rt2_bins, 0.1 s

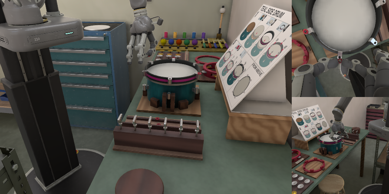R 317 381 171, 24 -2 -97, 12 -99 5, 7, tips 0 -17 158, 30 101 173, 0 13 160, -30 101 173. Base. Camera 954 -342 468, -59 65 -47, 75 66 -2

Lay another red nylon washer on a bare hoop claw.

0 128 128 124 128 128 128 255 128 128 128 128 128 128 128 128 128 128 128 128 128 128 128
